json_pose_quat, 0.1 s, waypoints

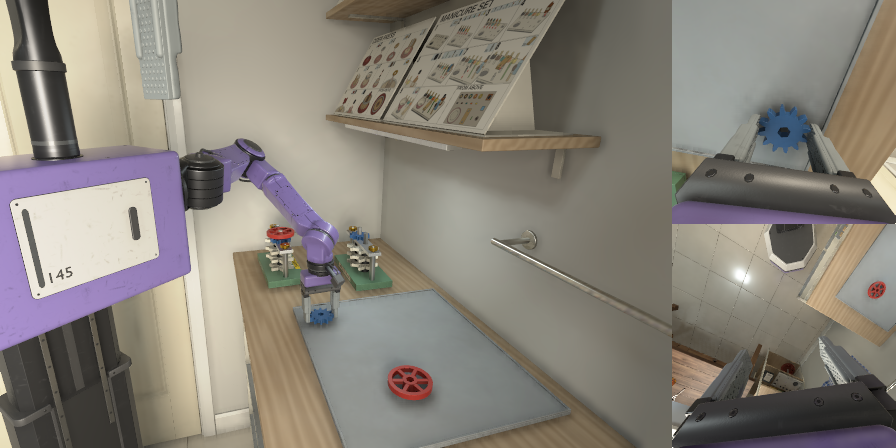R 509 -165 581, 0 0 -100, 0 100 0, 94. L 229 466 30, 1 0 -100, -60 -80 0, 65. Base. Camera 764 -285 572, -52 80 -30, 84 55 1
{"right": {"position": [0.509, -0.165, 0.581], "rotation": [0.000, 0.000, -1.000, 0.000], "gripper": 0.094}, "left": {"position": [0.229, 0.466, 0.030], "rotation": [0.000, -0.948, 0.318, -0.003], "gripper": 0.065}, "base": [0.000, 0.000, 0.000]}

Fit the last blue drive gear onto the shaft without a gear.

{"right": {"position": [0.508, -0.166, 0.581]}, "left": {"position": [0.221, 0.532, 0.100], "rotation": [0.001, -0.948, 0.318, -0.003], "gripper": 0.055}}
